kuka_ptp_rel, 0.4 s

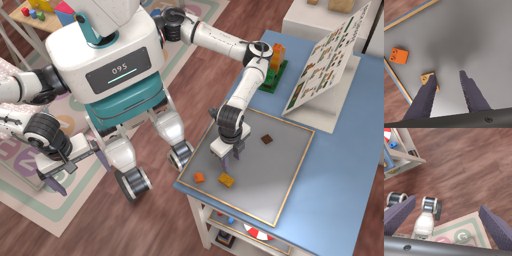R joints -25 135 41 116 129 -79 48, 370 -241 990, 0 0 -100, 0 -100 0, 128. L joints 75 38 -70 96 -101 102 68, 482 185 829, -1 0 -100, -21 98 0, 46. Torso joints 268. Camera 932 -99 1829, -53 20 -82, 50 86 -11

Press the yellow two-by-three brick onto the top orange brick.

L: PTP_REL {A1 0.45, A2 -7.92, A3 -1.38, A4 -8.69, A5 -2.43, A6 -1.13, A7 5.45}
